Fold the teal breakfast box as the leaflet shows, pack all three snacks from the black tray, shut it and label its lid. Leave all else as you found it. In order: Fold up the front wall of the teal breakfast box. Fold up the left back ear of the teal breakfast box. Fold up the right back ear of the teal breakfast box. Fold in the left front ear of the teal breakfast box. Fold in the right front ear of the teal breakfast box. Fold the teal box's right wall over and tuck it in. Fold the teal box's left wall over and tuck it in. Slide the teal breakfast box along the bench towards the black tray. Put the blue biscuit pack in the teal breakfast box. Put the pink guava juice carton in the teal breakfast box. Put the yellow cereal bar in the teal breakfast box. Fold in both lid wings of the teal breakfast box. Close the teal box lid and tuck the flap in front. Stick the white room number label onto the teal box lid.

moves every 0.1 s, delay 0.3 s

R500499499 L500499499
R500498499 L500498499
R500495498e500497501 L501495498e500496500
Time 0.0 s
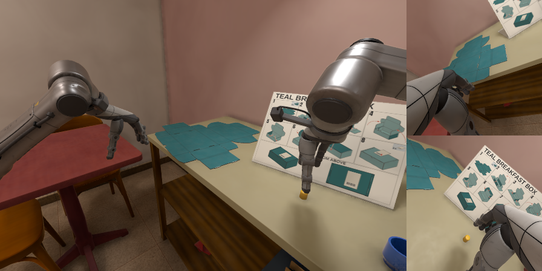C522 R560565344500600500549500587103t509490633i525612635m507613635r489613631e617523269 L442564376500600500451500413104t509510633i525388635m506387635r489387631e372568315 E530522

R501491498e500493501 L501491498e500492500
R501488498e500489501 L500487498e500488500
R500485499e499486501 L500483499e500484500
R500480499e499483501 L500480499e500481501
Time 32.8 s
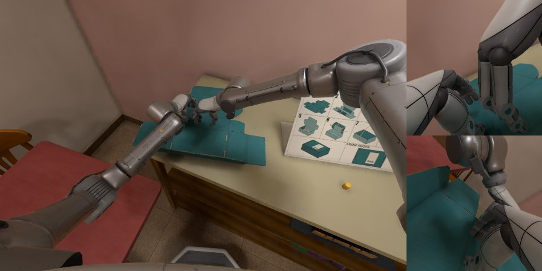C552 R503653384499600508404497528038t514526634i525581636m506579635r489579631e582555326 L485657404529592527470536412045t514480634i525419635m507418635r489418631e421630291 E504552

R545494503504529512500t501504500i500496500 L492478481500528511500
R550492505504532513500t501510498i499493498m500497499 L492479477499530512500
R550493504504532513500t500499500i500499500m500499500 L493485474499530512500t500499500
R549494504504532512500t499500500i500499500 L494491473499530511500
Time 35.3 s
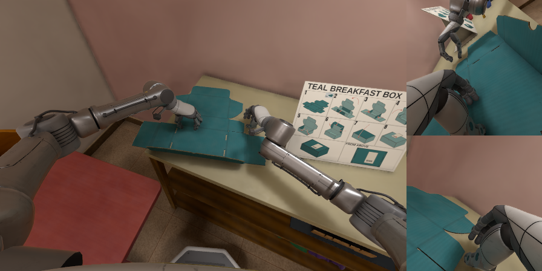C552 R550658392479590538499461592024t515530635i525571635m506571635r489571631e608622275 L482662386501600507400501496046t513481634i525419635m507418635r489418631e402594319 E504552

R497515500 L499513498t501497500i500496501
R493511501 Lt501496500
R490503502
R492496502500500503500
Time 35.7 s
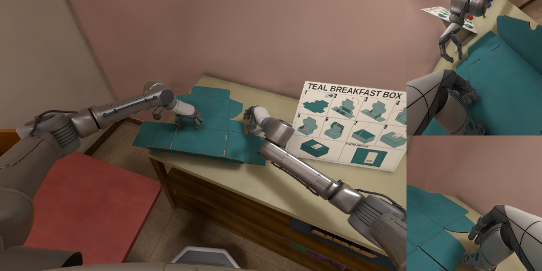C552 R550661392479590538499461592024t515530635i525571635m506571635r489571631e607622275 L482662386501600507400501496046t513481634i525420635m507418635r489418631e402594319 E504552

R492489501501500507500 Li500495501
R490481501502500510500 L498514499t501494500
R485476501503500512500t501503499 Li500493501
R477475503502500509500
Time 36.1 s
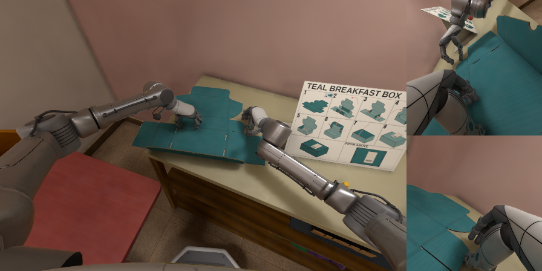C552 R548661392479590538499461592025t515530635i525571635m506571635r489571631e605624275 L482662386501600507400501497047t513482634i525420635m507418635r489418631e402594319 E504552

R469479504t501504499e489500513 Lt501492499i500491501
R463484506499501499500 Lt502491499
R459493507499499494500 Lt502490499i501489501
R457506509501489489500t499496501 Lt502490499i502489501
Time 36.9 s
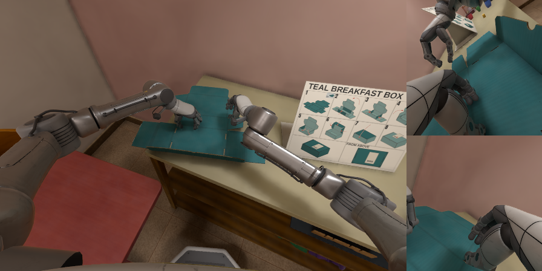C552 R527648396473589537489459590023t515532634i525571635m506571635r489571631e600621285 L482662387501600507400501496046t514480634i524419635m507418635r489418631e403594319 E504552

R480523501502470496500 Lt501491500i502490502
R489515499502470496500
R497503498501470495500
R507488498501470495500e488421546
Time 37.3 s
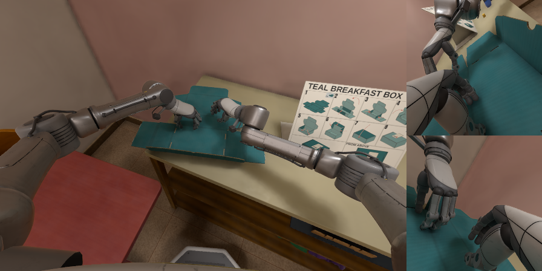C552 R515655397470590531452457576024t515531634i525571635m506571635r489571631e600609297 L481662387501600507400501496046t513481634i524419635m507418635r489418631e402594319 E504552

R516476497501470496500e485428536 Li502489501
R527474494500476498500e495450519 Li502488501
R532478493499484499500e503467508
R529489493495489489500
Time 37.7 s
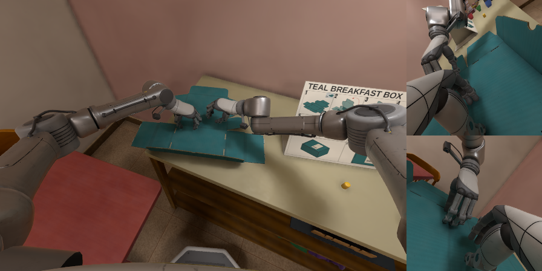C552 R512656395465592518418460541024t515531634i525571635m506571635r489571631e598583315 L481662386501600507400501496045t513481634i525420635m507418635r489418631e402594319 E504552

R523497496492492477500
R513499498494496481500 Li502487501
Lt502490499
R503500499499500498500 Li502487501
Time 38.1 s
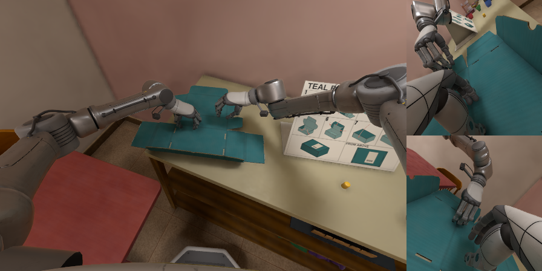C552 R523649392473596508407472522024t515531634i525571635m506571635r489571631e596563321 L481662387500600508400501496046t513481634i525420635m507418635r489418631e401594319 E504552

hold
R503500501500502500500
R509500501501514503500 Li502487501
R516499501502527506500
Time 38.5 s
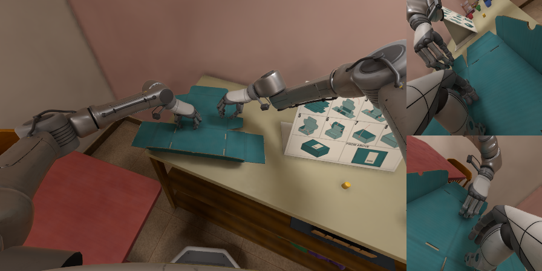C552 R526649391485599504403484521024t515531634i525571635m506571635r489571631e591554325 L481662387501600508400501496045t514480634i525419635m507418635r489418631e402593319 E504552

R521499500503533507500 Lt501492498i502487501
R522499499503534507500
R525499499501531510500 Lt501493499
R528501499501527512500
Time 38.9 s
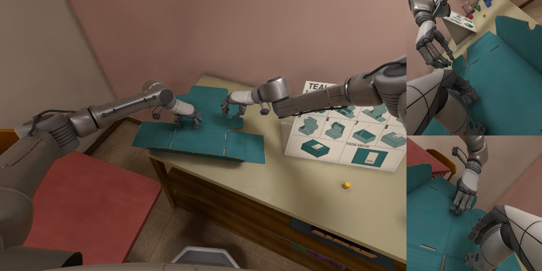C552 R529649392482598509410480540024t515531634i525571635m506571635r489571631e601556320 L481662386501600507400501496045t514479634i525419635m507418635r489418631e402593319 E504552

R528504499501525513500 Lt500499500i503484502
R527507499501525513500 Lt500500501
R521513500501526513500 Lt500501501i503483502
R515519501501526513500 Lt500502501
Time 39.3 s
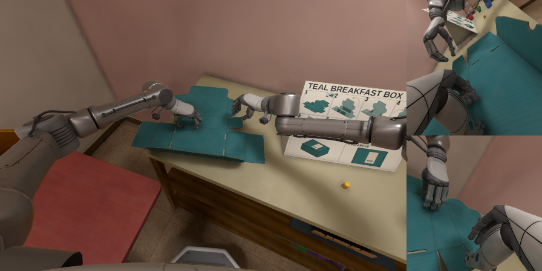C552 R540649392474594521444468577024t515531634i525571635m506571635r489571631e620577303 L481662386502600507400502496039t515475633i525420635m507418635r489418631e402594319 E504552

R510522502501525513500e469568462 Lt499503501i503482501
R505522502501524513500e461561467 Lt499504501i503481501
R498518502501516511500 Lt499505501i503481501
R492511502502506509500 Lt499506500i502481500
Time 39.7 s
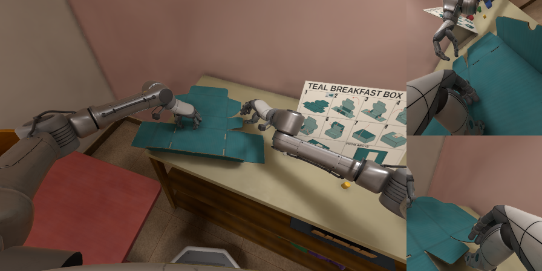C552 R547653393467589531478461589024t515531634i525571635m506571635r489571631e619604284 L481662387502600508400502496039t514475634i525421636m507418635r489418631e402594319 E504552

R490496502 Li502481500
R490483501 Lt499507501
R486477502500501499500 Lt499508501i502481500
R480477503499500497500
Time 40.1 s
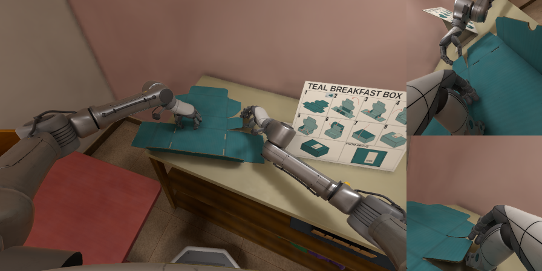C552 R546660394461583540505459591024t515531634i525571635m506571635r489571631e607623274 L482662387502600508400502496041t514476634i525420636m507418635r489418631e402594319 E504552

R472481504499500493500 Lt499508501
R466486506499498489500e488487529 Lt499503501i500492500
R461495506501488486500e492479534 Lt500490499i499505500m500503499
R460503505503477485500t500501500 Lt501479496i498514499m499507499
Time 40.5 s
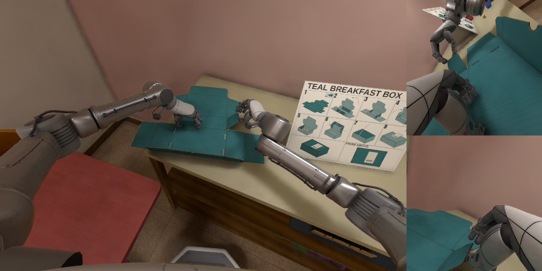C552 R539650395463584540504459591024t515530634i525571635m506571635r489571631e606621278 L482662387502600508400502497047t514478633i526410636m507418635r489418631e402594319 E504552

R464511504503472488500t500501501 Lt502473493i498519498m499508498
R468517503503470492500 Lt502476494
R474522502503470495500 Lt497518503i500506500m500495501
R479524500503470496500 Li500505501m501493502
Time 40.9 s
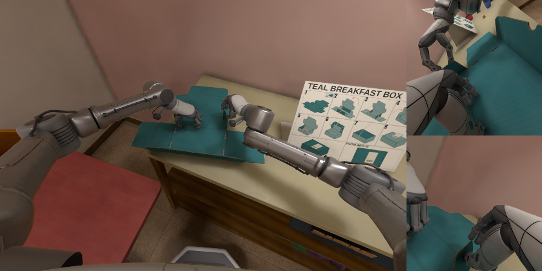C552 R522649397472589536476458587024t515531634i525571635m506571635r489571631e603613291 L482662386502600507400502497036t515469633i525411635m506422634r489418631e402594319 E504552

R486516499502470496500 Li500505501
R494504498501470495500 Lt497517503i500506501
R503492497501469495500t499497500e483442536 Lt497516502i500508500m500499500
R511480496501470496500t499495500 Lt497517502
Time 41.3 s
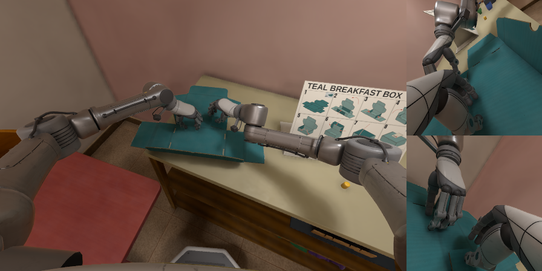C552 R511658397466590526437458565022t516533634i525571635m506571635r489571631e600600304 L483662386504600507400504496034t516468632i525415635m506420635r489418631e402595318 E504552

R522475495500476499500 Lt497518502i501508500
R529479494499484500500 Lt497519502i500509500
R527489494496489488500t500501500 Lt497520502
R520498495494492476500t500501500 Lt497520501i500509499
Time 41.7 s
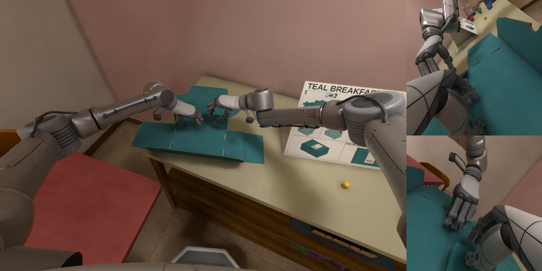C552 R513653395464592514413461531024t515530634i525571635m506571635r489571631e595577318 L483662386503600507400503496039t515472633i525415636m507418635r489418631e402594318 E504552

R510500498495496481500 Lt497519501i500508499
R502499500497499492500 Li500508499
Lt497518501
Lt497517500
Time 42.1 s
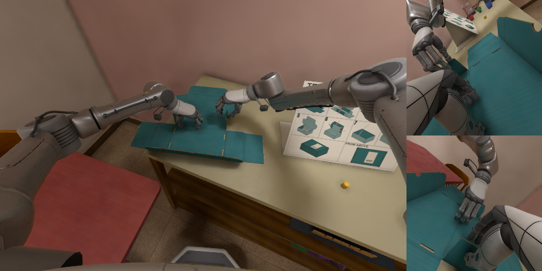C552 R524650393482598505404481519024t515530634i525571635m506571635r489571631e592562323 L483662386502600507400503496043t514478634i525418636m507418635r489418631e401594319 E504552

R500501499 Li500504499
hold
R499500500500500499500t500502500i500499500m500498500r500497500 L493509497t497515500i500499500m500498500r500498500
R499500499499499496500t501505500i500496500m500496500r500495500 L492496495i500499500
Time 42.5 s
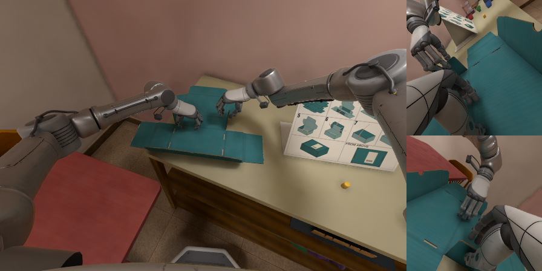C552 R525650393485599503403484519024t515530634i525571635m506571635r489571631e590558324 L483662386501600508400501496046t513482634i525422635m507418635r489418631e402594319 E504552

R499501498499498494500r500495500 L494486490500497500500t498512499i500499500
R499499497499498493500t501504500i500496500m500496500r500495500 L500487483500486499500t501486500i500502500m500502500
R501499496499499493500t501504500i500496500m500496500r500496500 L505496475500477498500t503468497i499508499m500506499
R502499497499499493500t501504500i500496500m500496500 L508501473500474498500t500499500i500496501m500499500
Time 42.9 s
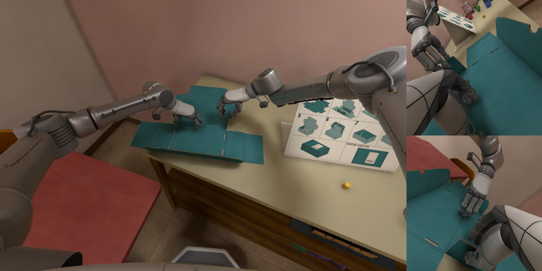C552 R525650392487599502403487518021t515532634i525570635m506569635r489568631e590557324 L481662384501600507400501496060t511495634i525420635m507417635r489416631e400593317 E504552

R502500497499499494500t501504500i500496500m500496500r500496500 L508504477500476498500t499508500
Rt501504500i500496500m500496500r500495500 L507509485500486498500t498512501
R501500498503500498500t501504500i500496500m500496500r500495500 L505513493t500498500m500499500
R500499493511500498500t501504500i500495500m500496500r500495500 L503513498
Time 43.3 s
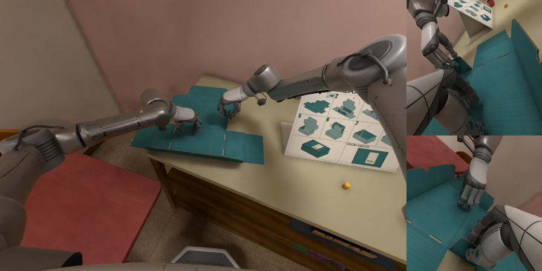C552 R526650391497600500401497516011t516537634i525564635m506564635r489563631e586553326 L483659376500600507405502468038t514477633i524424635m507420635r489416631e393598309 E504552

R499497486520500497500t501504500i500495500m500496500 L500514498t501494500
R498497480527500496500t500499500i500495500m500495500r500499499 L500514498
R497499478531499495500t501510496i499496498m500498499r500497499
R496502478531499495500t503524490i498490495m500496497r500496498
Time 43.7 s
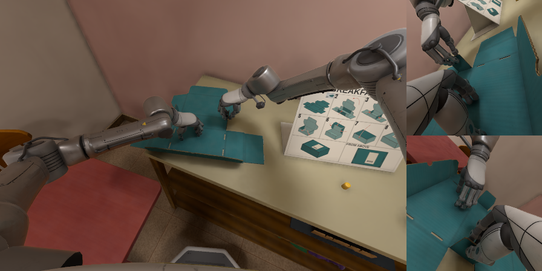C552 R527650390502599511401501516001t517541635i525559635m506559635r489558632e588550325 L485662373500600507410503457059t512491634i525416636m507416635r489416631e393605305 E504552

R496504478528499496500t505537481i497484491m499493495r500496498e526534483
R496506478523500497500t504535482r500495498e519532485
R495508477516500498500t504534483i495483492m499491496e510527490 Lt501493500
R495510478508499499500t504534483r500495498e505518494 Li500499500
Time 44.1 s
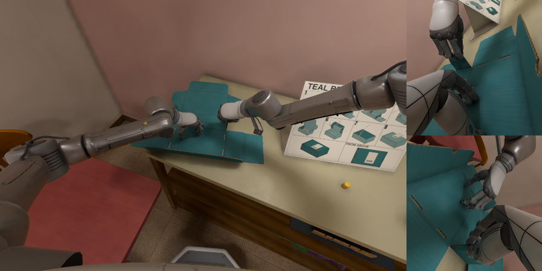C552 R526649383509584553401501516000t517543634i525557635m507557635r489556631e604553318 L485662373499600507410502457059t512492634i525417636m507416635r489416631e394604307 E504552

R496511480t504534483i492488495m500490495r500493497 Lt501491500i500503500m500502500
R496513480498500501500t504534483i495493497m500488494r501491496 Lt502476498i499511498m500506499
R497516482496500501500t504534483 Lt503462494i498518496m499510498
R497518485496500501500t504532484i499491495r501491496 Lt504457492i498520496m499509498
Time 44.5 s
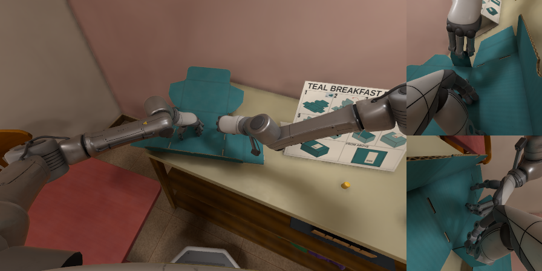C552 R524651376511571570401501515000t518545634i526549632m505558635r488558632e610563314 L485662374500600507410503457059t512493634i525417635m507416635r489416631e394604307 E504552

R498520489496501501500t504533483i497488494m501490495r500494497 L500506498t503461492
R500521496t503529484i497482491r500501501 L502485499501500497500t500482497i501497501m500498500r500499500
R501520497t503529484 L499459500t496512504i501488503m501494502r500502500
R501511497t503528484m500497499 L492444499t495526506i502482503m501491502r500501500
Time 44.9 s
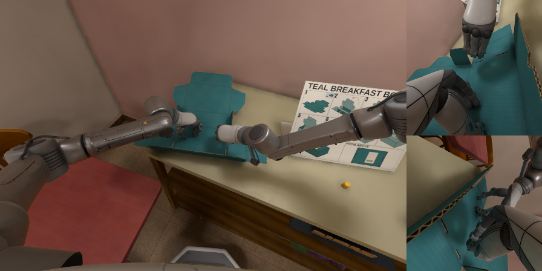C552 R523657369511573567401500515000t519550633i521557635m505549631r489550628e611568313 L485663373499600506410501457021t516468631i523435632m506426633r489416631e394604307 E504552

Rt503529484r500499500 L483449496501497499500t496521504i501486502
Rt503529483 L473461487503488496500
Rt506528484i495483492 L466475474505478494500
Rt504521489i497488495m499500500r500501500 L462491462507471492500
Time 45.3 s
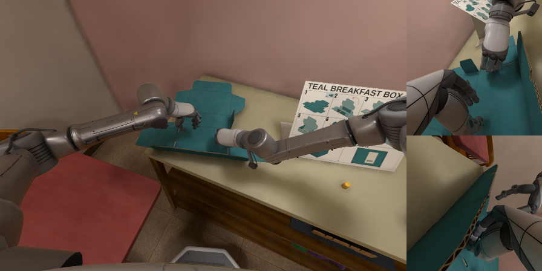C552 R523661369511574567401500516000t519550633i526555635m506549632r489551630e610573312 L483646373501600508410504456036t515474633i525422635m507420635r489417631e389598308 E504552

Rt503512493i498493497m500502501r500502501 L462502457509468491500
Rt501503498i498499500m500505503r499503501 L462507455509467491500
Rt500497499i500503501m501506503r499503502 L464508455509467491500
Ri501504502 L466508456509467491500
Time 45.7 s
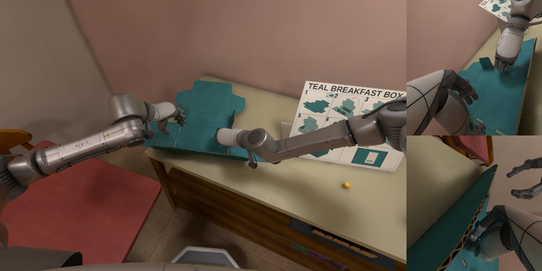C552 R523661369511574567401500516000t518549633i526554634m505549632r489551629e610573311 L468637361507598518431518429047t513481634i525417635m507418635r489417631e376602291 E504552

Rt500500499 L470507463508470493500
Rt500501499 L483505479504482497500
Ri502505502 L496503493
hold
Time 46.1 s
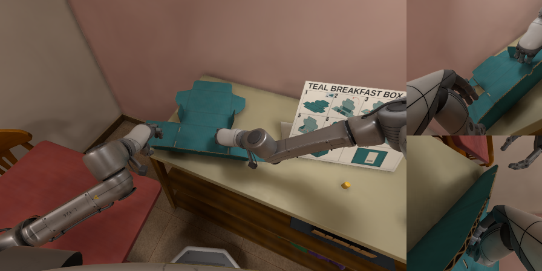C552 R523661369510574567401500516000t517543633i525553634m506554635r488554631e610573312 L453639343508593535475536410047t513481634i525417635m507418635r489417631e377623253 E504552

hold
R502490499t500501499i502507502m500501500r500501500e499485505
R501473500t499496500i503512503m500505501r500506500e499468509
R501466504496500500500t498488501i501514502m500512501r500512500
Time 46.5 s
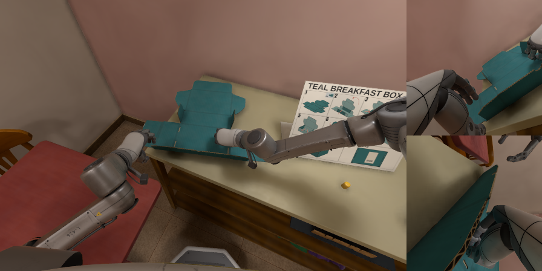C552 R522661369510574567401499516000t517542633i524552634m506555635r488554632e610573312 L450640340506593537485538409047t513481634i525417635m507418635r489417631e381628241 E504552

R504471503491500501500t497485501i501514500m500514500r500516500
R508475505489500502500t498490501i499510499m500511500r500510500
R508479509489500502500i499504499r500506500
R509483514489500501500
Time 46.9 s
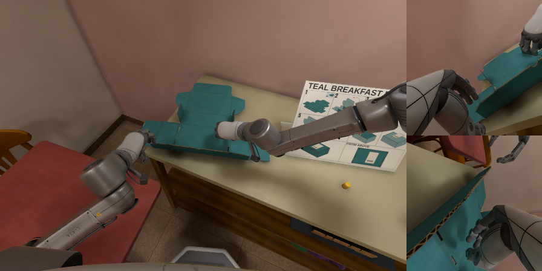C552 R523653369510576564401500516007t517538633i527564637m506560635r488560631e610562313 L450640340506593537485537409047t513481634i525417635m507418635r489417631e381628240 E504552

R509487518489500501500t500501500 L500500500
R509491521490500502500i499499500
R509494522490500502500
R509496522489500502500t500501501
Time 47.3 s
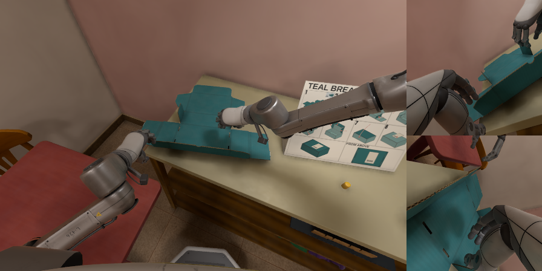C552 R526644374508587549401501516027t515528634i526572636m506571635r488571631e610549315 L450640340506593537485538409047t513481634i525417635m507418635r489417631e381628240 E504552

R508496522489500502500
R508496522490500501500t500501501i500499500
R508498522490500501500t500501500
R505508516490501501500
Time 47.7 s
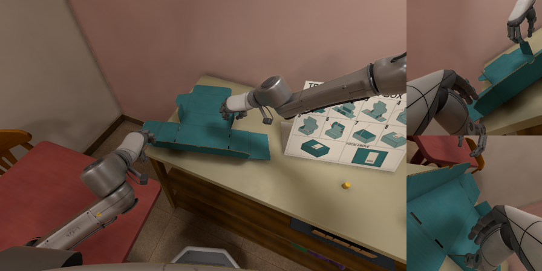C552 R530642383505594534401500515025t515529634i525572636m506571635r488571631e606543317 L450640340506593537485538409047t513481634i525417635m507418635r489417631e381628240 E504552

R501518509492501501500t500502500i500497500m500498500r500498500 L502499501500501500500t500501500i500499500m500498500r500499500
R500517504495500501500t501505500i500494500m500495500r500495500 L512496511498508502500
R501510501i500493500m500495500r500495500 L522493523496515504500
R501506500499500500500t501505500i500494500m500495500r500495500 L527492529495518505500
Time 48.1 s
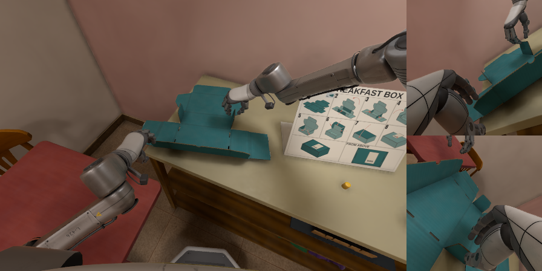C552 R533644390503598519401500516024t515531634i525571636m506571635r488571631e597541322 L450640340506593537485537409047t513481634i525417635m507418635r489417631e381628240 E504552

R500505500498500500500t501504500m500495500r500496500 L528492530494519506500
R500504500t501509498i499493498m500497499 L528491529494520506500
R500504500499500500500t500501500i500497500m500499500 L528491529494520505500
Rt500502500i500495500m500497500r500496500 L528494528495519505500
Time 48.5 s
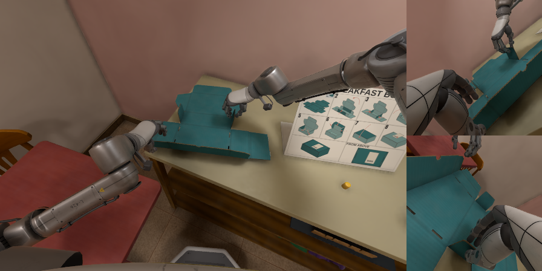C552 R533649391502599515401500515012t516536634i525563636m506565636r488565632e593546323 L459638349507595530463530412049t513482634i525416635m507416635r489416631e378623258 E504552

Rt500501501i500496500m500496500r500495500 L528500528495519505500
Rt500503501m500495500r500494500 L527509525494519504500
R500499499t500501500i500499500m500495500r500495500 L525518522494519504500
R495499498t500504499i500498499m500500499r500495500 L520527516495519505500
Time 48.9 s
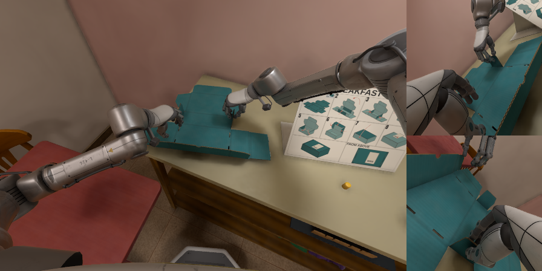C552 R532650391503599513401500515004t517540634i525558636m506562635r488562632e592548324 L471636362505598520437519424049t513482634i525416635m507416635r489416631e379612283 E504552

R489499498500499500500t502519493i498489496m500497498r500495500 L516533511496518505500
R486499497500498500500t504533484i496482491m500493495r501494498 L512536508497514503500
R487499497500497500500t505541478i495478489m499490495r501492496 L510534506498508501500
R492499498t505539478i494477488r501491496 L507521503499504501500
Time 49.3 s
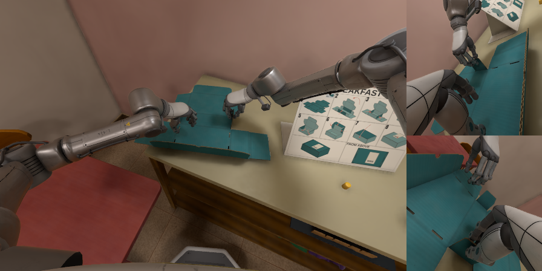C552 R531650391503599514401500515001t517540635i525557635m506558635r488556632e591548324 L480646370502599510417507444049t513482634i525416635m507416635r489416631e385603300 E504552

Rt505539479i494476488r500493496
Rt505538479r500493497
Rt505538479
Rt505539478r500494497
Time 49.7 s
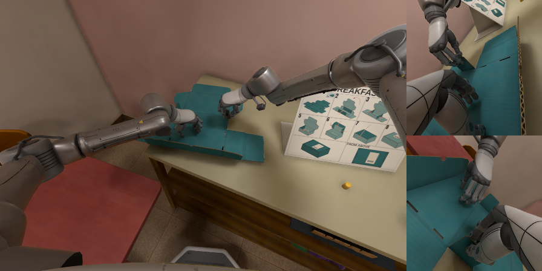C553 R526650391502599513401501512000t517543634i525556635m505556634r489554632e588548325 L484658372500600507411503454049t513482634i525416635m507416635r489416631e392603305 E504552

Rt505539478
R501499498t505539478
Rt505539478i494476487 L500498498
Rt505539479
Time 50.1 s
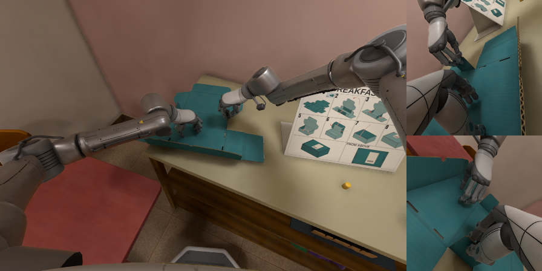C552 R526650391502599513401500512000t517543634i526556636m505555634r488554632e588548325 L484658372500600507411503454049t513482634i525416635m507416635r489416631e392603305 E504552

R500499498t505538479
Rt504538479
Rt504539479
R501499498501501500500t504539479 L501503501500501500500
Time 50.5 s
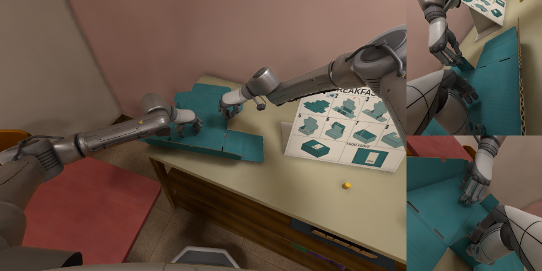C552 R527650391502599513401500512000t517543634i524556636m505555634r488554631e588548325 L484657372500600507411503454049t513482634i525416635m507416635r489416631e391603305 E504552

R504499497501504500500t504539479 L502513507500506499500
R505499495502506499500t504539479 L503518509500508499500
R502499494505506499500t504538479 L502516506500505500500
R498499492508504499500t504539479 L500513500
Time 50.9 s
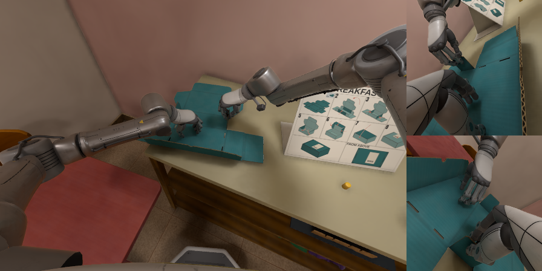C552 R527650390502599514401500513000t517543634i524556636m505555634r488554631e589548325 L485659373501600507411504455049t513482634i525416635m507416635r489416631e392603305 E504552

R497499489513502498500t504539478 L499513499
R496500487516501497500t504539478 Lt500499501
R496500485517500497500t504539478
R496500487515500497500t504539478 Lt500493500i500503500m500502500
